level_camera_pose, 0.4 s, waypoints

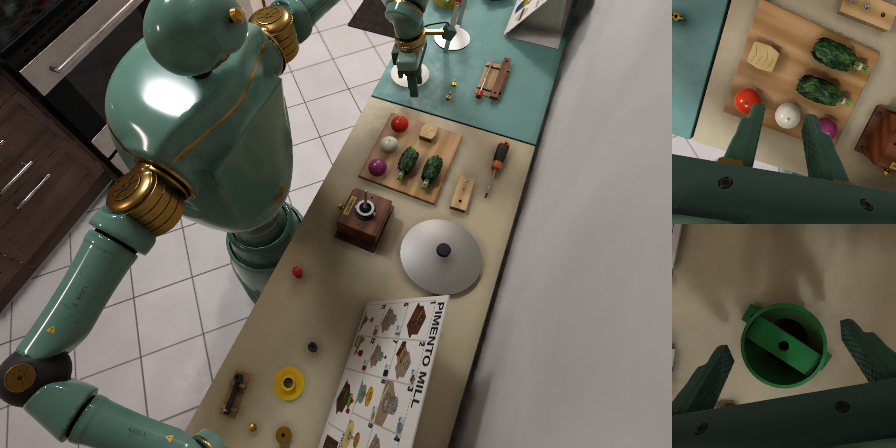R -252 883 -160, 2 94 -34, -100 -1 -9, 100. L 169 701 727, 23 97 -6, -29 1 -96, 36. Base. Camera 940, -5 90 43, 100 5 0
R437721210502594466400499491100 L542675432523597494471501404036 B500500500

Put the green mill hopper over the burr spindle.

R437722210503594466400500491100
